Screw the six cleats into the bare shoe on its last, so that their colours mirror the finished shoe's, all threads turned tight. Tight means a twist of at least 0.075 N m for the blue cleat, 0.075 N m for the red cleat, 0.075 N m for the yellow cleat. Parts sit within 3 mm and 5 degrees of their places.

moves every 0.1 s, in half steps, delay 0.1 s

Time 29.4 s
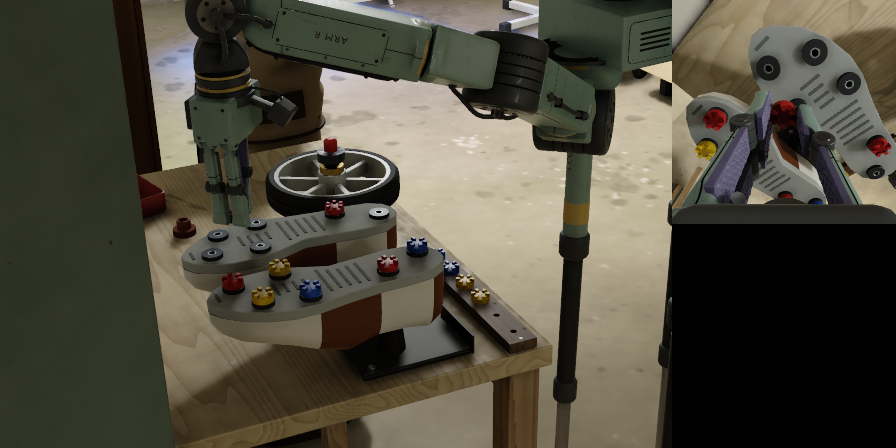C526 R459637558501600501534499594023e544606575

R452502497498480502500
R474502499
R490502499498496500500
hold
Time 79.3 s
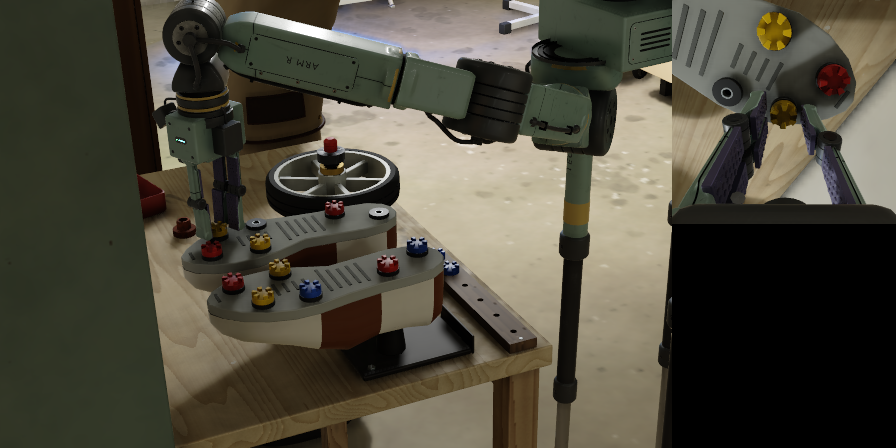C526 R453648570500600500444500417031e539614574

R502500500500390500500
R500500500500390500500
R500500500500390500500
R500500500500388500500
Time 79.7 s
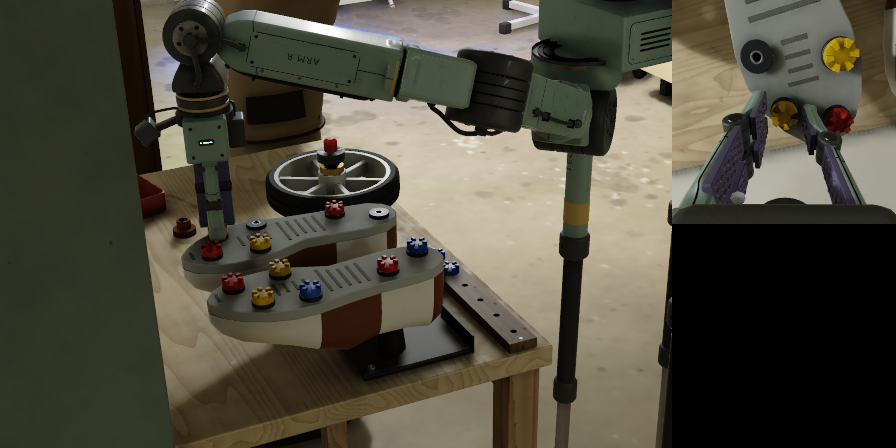C526 R453648570500600500520500402031e539611575

R500498500500388500500
R500500500500390500500
R500500500500388502500
R500500500500388500500
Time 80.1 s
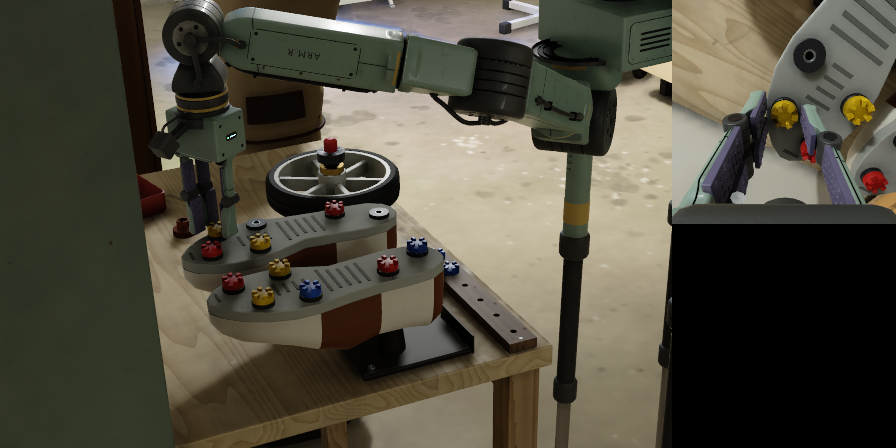C526 R453648570500600500585500447031e540608577

R500500500500388500500e500498502
R500500502500388500500
R500500500500388500500
R500498500500390500500e498504498
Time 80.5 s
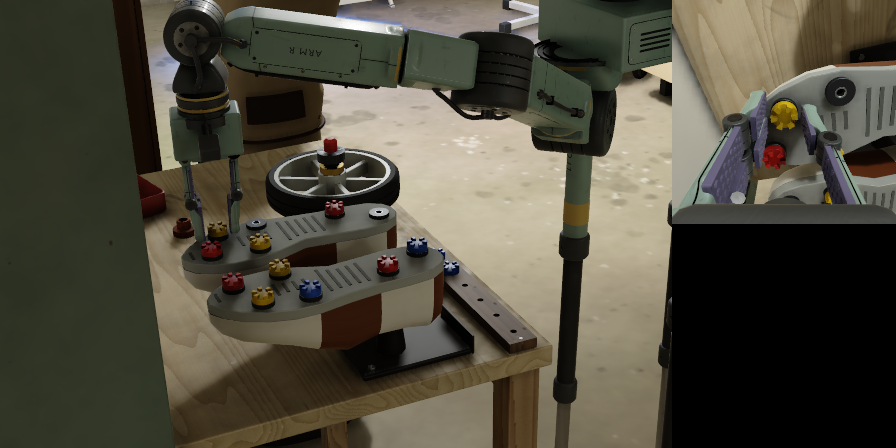C526 R453648570500600500597500524031e541607577

R500500500500388500500
R500502498500390500500
R500500500500400500500
R500498502500418500488
